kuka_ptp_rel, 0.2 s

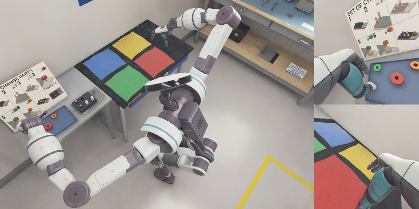R joints 47 137 -41 115 -29 19 152, 543 -630 959, 0 0 -100, 100 0 0, 119, tips 21 -14 152, 30 130 154, 6 130 155. L joints 120 70 -75 95 66 -70 40, 827 504 916, 0 -1 -100, -97 -23 0, 34, tips 21 -31 153, 29 -86 154, 5 -85 154. Torso joints 275. Base. Camera -53 646 2158, 21 -50 -84, -87 -48 7

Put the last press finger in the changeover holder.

R: PTP_REL {A1 0.05, A2 -0.01, A3 -0.04, A4 0.01, A5 0.00, A6 0.01, A7 -0.02}
L: PTP_REL {A1 -2.11, A2 0.19, A3 -0.19, A4 0.03, A5 -1.08, A6 2.06, A7 0.65}
L: GRIP(33.8)
